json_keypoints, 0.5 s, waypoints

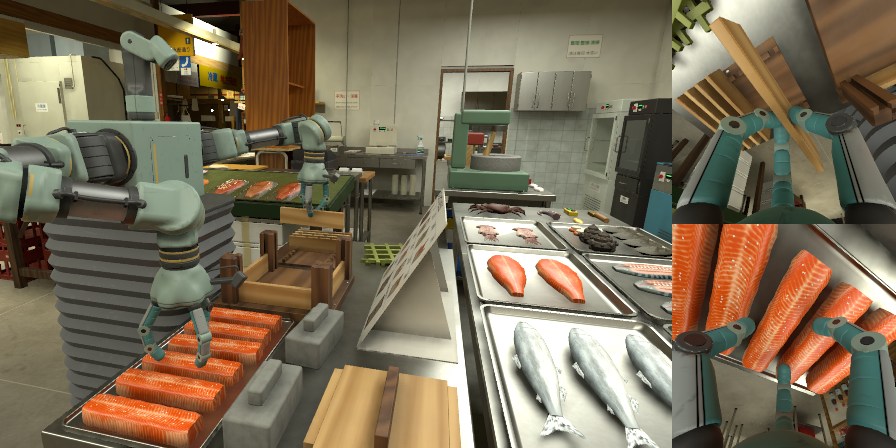R 361 -366 60, 0 0 -100, 0 -100 0, 70, tips 0 -44 147, 37 21 147, -37 21 147. L 394 243 172, -4 1 -100, 0 -100 -1, 5, tips 0 14 146, 5 -7 143, -6 -7 143. Base. Camera 743 -902 427, -23 94 -24, 97 24 1
{"right": {"points": [361.2, -366.6, 179.6, 361.0, -321.1, 59.8, 360.9, -411.2, 59.4], "thumb": [0.0, -43.6, 146.6], "index": [37.1, 21.5, 146.9], "middle": [-37.1, 21.5, 146.9]}, "left": {"points": [398.9, 242.1, 292.0, 394.3, 230.8, 172.0, 394.3, 255.4, 172.2], "thumb": [0.0, 13.6, 146.0], "index": [5.4, -6.6, 143.0], "middle": [-5.7, -6.6, 142.9]}, "base": [0.0, 0.0, 0.000]}

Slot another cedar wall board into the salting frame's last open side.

{"right": {"points": [360.3, -366.2, 180.0, 360.3, -320.5, 60.2, 360.1, -410.8, 59.8], "thumb": [0.0, -43.9, 146.6], "index": [37.8, 22.2, 146.8], "middle": [-37.8, 22.2, 146.8]}, "left": {"points": [422.0, 132.8, 321.0, 412.3, 120.2, 201.3, 412.3, 146.3, 201.4], "thumb": [0.0, -7.3, 134.0], "index": [-11.5, 7.4, 128.2], "middle": [11.2, 6.4, 129.0]}, "base": [0.5, 0.2, 0.001]}
